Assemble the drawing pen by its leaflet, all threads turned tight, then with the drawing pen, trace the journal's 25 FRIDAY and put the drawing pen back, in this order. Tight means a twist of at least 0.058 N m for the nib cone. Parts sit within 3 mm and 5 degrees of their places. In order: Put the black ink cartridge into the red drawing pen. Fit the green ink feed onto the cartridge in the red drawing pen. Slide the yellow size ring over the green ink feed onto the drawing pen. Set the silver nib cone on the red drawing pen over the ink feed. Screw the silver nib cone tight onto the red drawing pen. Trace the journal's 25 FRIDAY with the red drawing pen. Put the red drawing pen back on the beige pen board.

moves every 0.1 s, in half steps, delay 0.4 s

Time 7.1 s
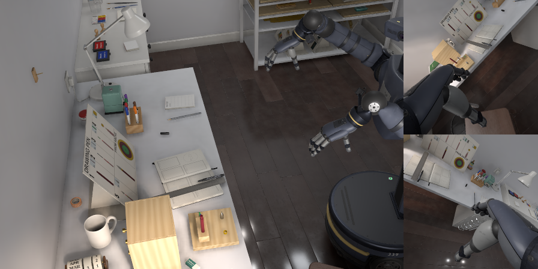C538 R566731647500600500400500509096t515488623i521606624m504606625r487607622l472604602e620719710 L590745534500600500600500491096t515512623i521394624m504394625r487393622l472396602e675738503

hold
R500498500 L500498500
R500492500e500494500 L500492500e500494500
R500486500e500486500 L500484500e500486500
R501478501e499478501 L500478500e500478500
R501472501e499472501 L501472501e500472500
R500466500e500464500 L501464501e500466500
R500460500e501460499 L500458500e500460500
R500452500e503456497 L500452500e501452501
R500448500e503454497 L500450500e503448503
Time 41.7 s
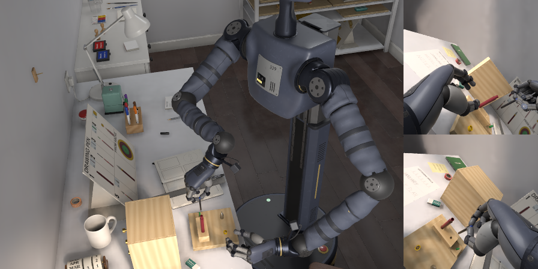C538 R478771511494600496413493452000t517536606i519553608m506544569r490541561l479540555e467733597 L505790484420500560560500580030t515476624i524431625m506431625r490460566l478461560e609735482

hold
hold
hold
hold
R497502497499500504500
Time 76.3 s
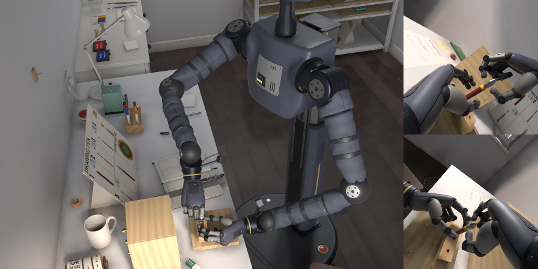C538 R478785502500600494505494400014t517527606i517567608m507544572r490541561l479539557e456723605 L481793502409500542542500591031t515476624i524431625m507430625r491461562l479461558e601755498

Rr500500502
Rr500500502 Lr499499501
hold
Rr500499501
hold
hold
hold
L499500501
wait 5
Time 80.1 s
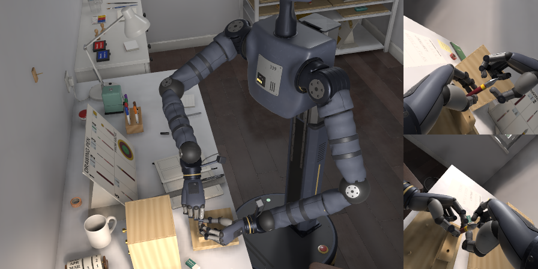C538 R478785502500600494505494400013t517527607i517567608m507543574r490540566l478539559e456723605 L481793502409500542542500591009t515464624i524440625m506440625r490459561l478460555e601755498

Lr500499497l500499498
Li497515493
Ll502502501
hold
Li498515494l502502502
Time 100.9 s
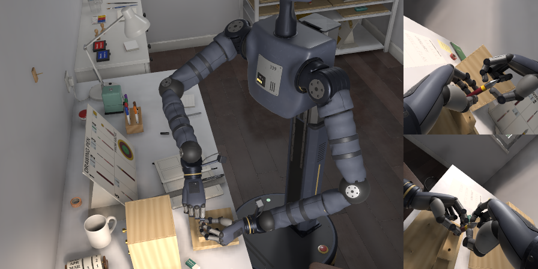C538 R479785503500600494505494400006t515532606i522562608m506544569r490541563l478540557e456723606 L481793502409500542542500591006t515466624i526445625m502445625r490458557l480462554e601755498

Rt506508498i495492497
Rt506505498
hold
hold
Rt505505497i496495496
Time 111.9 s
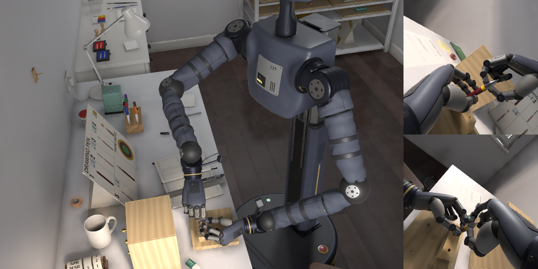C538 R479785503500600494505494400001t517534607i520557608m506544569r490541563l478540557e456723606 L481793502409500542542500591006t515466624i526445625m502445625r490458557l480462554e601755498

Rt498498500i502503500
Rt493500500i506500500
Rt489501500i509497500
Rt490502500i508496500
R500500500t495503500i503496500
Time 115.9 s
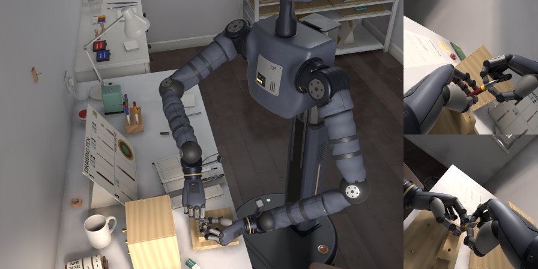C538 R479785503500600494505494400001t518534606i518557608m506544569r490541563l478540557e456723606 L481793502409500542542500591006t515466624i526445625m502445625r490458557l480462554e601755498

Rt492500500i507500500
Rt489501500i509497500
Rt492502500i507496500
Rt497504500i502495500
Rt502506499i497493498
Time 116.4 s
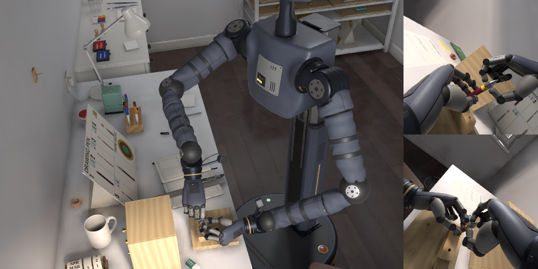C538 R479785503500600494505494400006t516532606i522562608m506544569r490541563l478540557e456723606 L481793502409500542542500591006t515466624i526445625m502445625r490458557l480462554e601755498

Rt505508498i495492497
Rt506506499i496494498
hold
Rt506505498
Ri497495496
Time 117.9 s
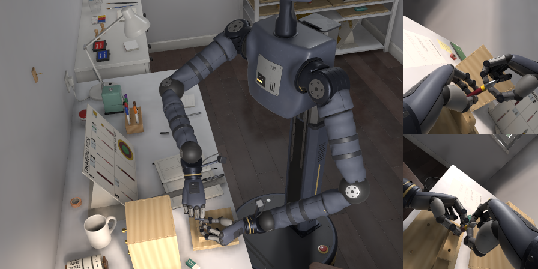C538 R479785503500600494505494400002t518534606i519557608m506544569r490541563l478540557e456723606 L481793502409500542542500591006t515466624i526445625m502445625r490458557l480462554e601755498

Rt491501500i509498500
Rt490502500i508496500
Rt494503500i504495500
Rt500505499i499494499
Rt505508499i496492498
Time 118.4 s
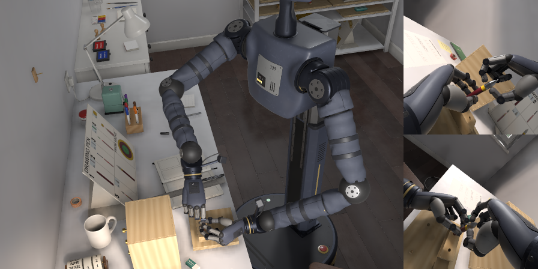C538 R479785503500600494505494400005t514532606i524561608m506544569r490541563l478540557e456723606 L481793502409500542542500591006t515466624i526445625m502445625r490458557l480462554e601755498

Rt505508498i495492497
Rt505505499i496495498
Rt506505498
hold
Rt506505497i496495496
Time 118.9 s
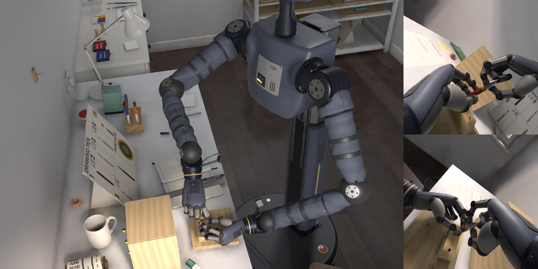C538 R479785503500600494505494400000t510537606i526555608m506544569r490541563l478540557e456723606 L481793502409500542542500591006t515466624i526445625m502445625r490458557l480462554e601755498

Rt506505497
Rt506505496i496495496
Rt506506496
hold
Rt504507497i500494497
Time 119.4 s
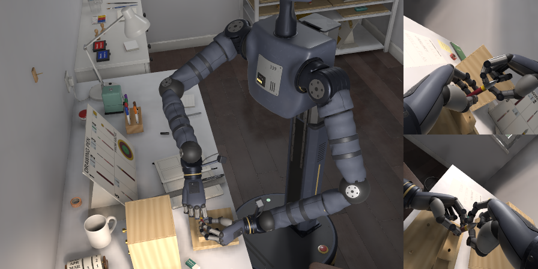C538 R479785503500600494505494400000t514535607i522557609m506544569r490541563l478540557e456723606 L481793502409500542542500591006t515466624i526445625m502445625r490458557l480462554e601755498

Rt501499500i499502500
Rt501497500i499505500
Rt500497500i500505500
Rt496499500i504502500
Rt492501500i508499500
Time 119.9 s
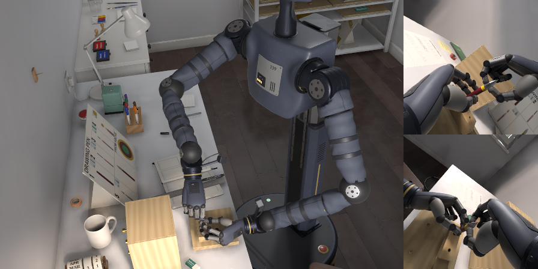C538 R479785503500600494505494400002t519534606i519558608m506544569r490541563l478540557e456723606 L481793502409500542542500591006t515466624i526445625m502445625r490458557l480462554e601755498

R500500500t489502500i509496500
Rt492503500
Rt498504500i501494499
Rt504507499i497493498
Rt506508498i495492497
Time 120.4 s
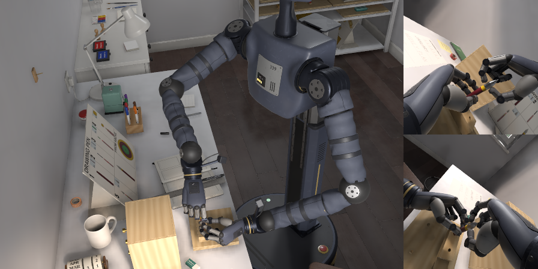C538 R479785503500600494505494400005t511533606i526560608m506544569r490541563l478540557e456723606 L481793502409500542542500591006t515466624i526445625m502445625r490458557l480462554e601755498

Rt506505498
hold
hold
Rt505505497i496495496
Rt506505497
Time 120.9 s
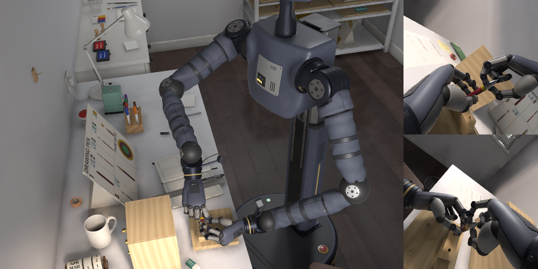C538 R479785503500600494505494400000t510537607i526555608m506544569r490541563l478540557e456723606 L481793502409500542542500591006t515466624i526445625m502445625r490458557l480462554e601755498

Rt507505497i496495497
Ri497494497
Rt505506496
Rt504507496
Rt502499499i499501499
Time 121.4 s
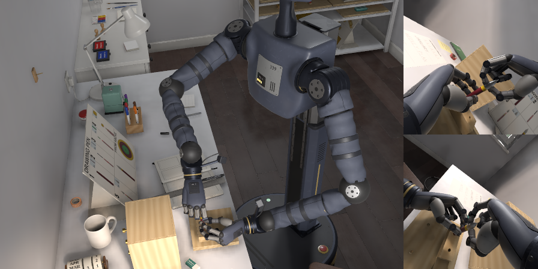C538 R479785503500600494505494400001t515535607i522557608m506544569r490541563l478540557e456723606 L481793502409500542542500591006t515466624i526445625m502445625r490458557l480462554e601755498

Rt501498499i498504499
R501500501t501498499i499505499
Rt498499500i502503500
Rt493500500i506500500
Rt490501500i509497500
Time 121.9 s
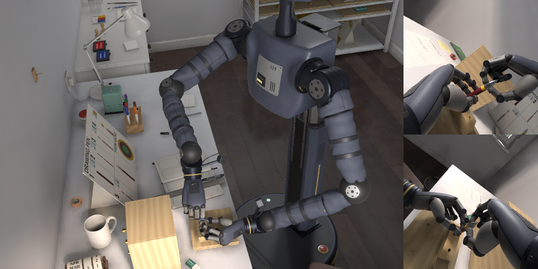C538 R479785503500600494505494400003t519533606i519559608m506544569r490541563l478540557e456723606 L481793502409500542542500591006t515466624i526445625m502445625r490458557l480462554e601755498

Rt491502500i508496500
Rt495503500i503496499
Rt501506500i498494499
Rt505508499i495492498
R500500500t507506499i496493498
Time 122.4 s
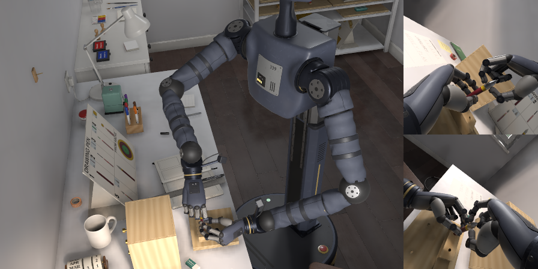C538 R479785503500600494505494400004t509533606i527559608m506544569r490541563l478540557e456723606 L481793502409500542542500591006t515466624i526445625m502445625r490458557l480462554e601755498

hold
Ri497495497
Rt506505497i496495496
hold
Rt507505496i496495496
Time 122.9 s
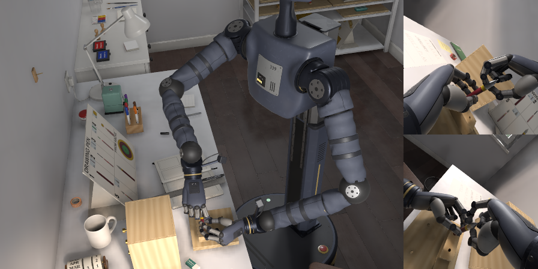C538 R479785503500600494505494400000t511536607i526555608m506544569r490541563l478540557e456723606 L481793502409500542542500591006t515466624i526445625m502445625r490458557l480462554e601755498

Ri496495496
Rt506506497
Ri498494497
Rt502500500i499500500
Rt501499499i499503500
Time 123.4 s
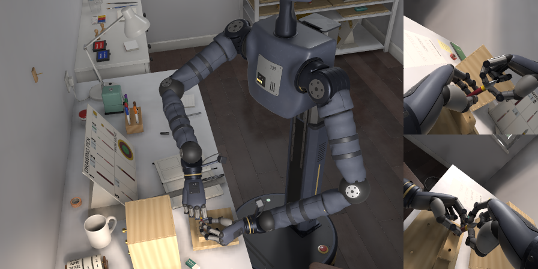C538 R479785503500600494505494400001t516535606i521557608m506544569r490541563l478540557e456723606 L481793502409500542542500591006t515466624i526445625m502445625r490458557l480462554e601755498

Rt501498499i499505500
Rt499498499i501503499
Rt495499500i505501500
Rt491501500i509498500
R500500500t490502500i509497500
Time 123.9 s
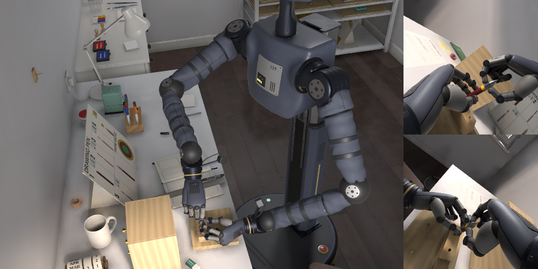C538 R479785503500600494505494400004t519533606i518560608m506544569r490541563l478540557e456723606 L481793502409500542542500591006t515466624i526445625m502445625r490458557l480462554e601755498

Rt493503500i505496499
Rt499505500i500494499
Rt504507499i496492498
Rt506508498i495492498
Rt505505499
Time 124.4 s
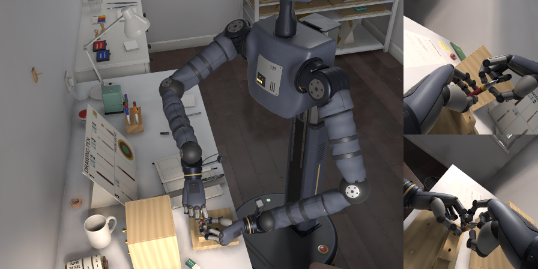C538 R479785503500600494505494400003t508534606i528559608m506544569r490541563l478540557e456723606 L481793502409500542542500591006t515466624i526445625m502445625r490458557l480462554e601755498

Rt506505498
Rt506504497i496495496
Rt507505497
Ri496495496
Rt506506497i496495497
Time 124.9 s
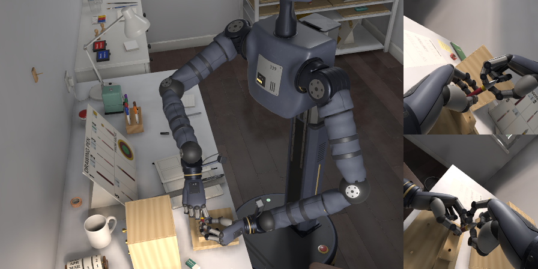C538 R479785503500600494505494400000t510537607i526555609m506544569r490541563l478540557e456723606 L481793502409500542542500591006t515466624i526445625m502445625r490458557l480462554e601755498

Rt506506496
hold
hold
Rt501499499i499501499
Rt502498499i499505499
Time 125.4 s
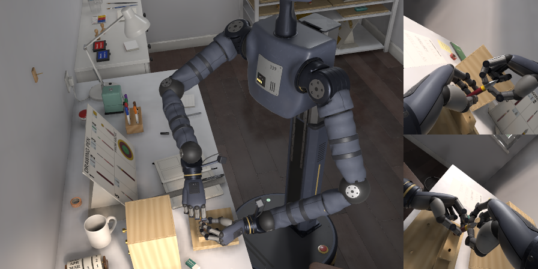C538 R479785503500600494505494400001t516535607i520557609m506544569r490541563l478540557e456723606 L481793502409500542542500591006t515466624i526445625m502445625r490458557l480462554e601755498

Rt501497500
Rt497499500i503503500
Rt492500500i507499500
Rt489502500i509497500
Rt492502500i507496500
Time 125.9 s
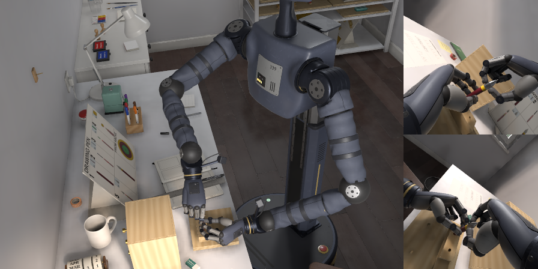C538 R479786503500600494505494400006t519532606i518562608m506544569r490541563l478540557e456724606 L481793502409500542542500591006t515466624i526445625m502445625r490458557l480462554e601755498

Rt497504500i503495500
Rt503506499i498493498
Rt505508498i495492497
Rt506506499
hold
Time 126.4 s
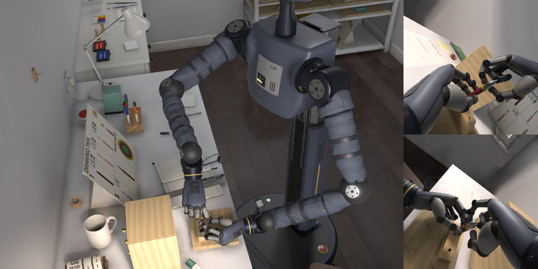C538 R479785503500600494505494400002t508534606i528558608m506544569r490541563l478540557e456723606 L481793502409500542542500591006t515466624i526445625m502445625r490458557l480462554e601755498

Rt506504498
Rt506504497i496495497
Rt506504497i495495497
Rt506505497
Rt507506497i497495497
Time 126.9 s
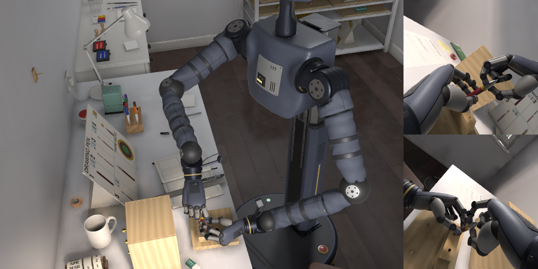C538 R479785503500600494505494400000t511537607i526555608m506544569r490541563l478540557e456723606 L481793502409500542542500591006t515466624i526445625m502445625r490458557l480462554e601755498

Ri498494497
Rt506507497
Rt502499499i498501499
Rt502499499i499504499
Rt501498499i499505499
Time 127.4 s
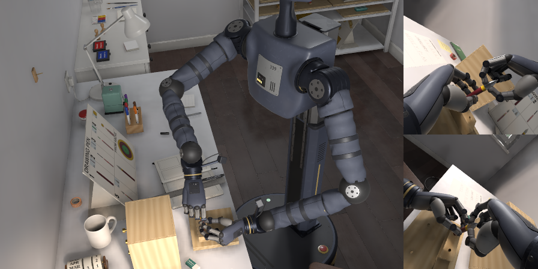C538 R479785503500600494505494400001t516534607i520557609m506544569r490541563l478540557e456723606 L481793502409500542542500591006t515466624i526445625m502445625r490458557l480462554e601755498

Rt499498500i502503500
Rt495499500i506501500
Rt491501500i509498500
Rt490502500i508496500
Rt494503500i504495500
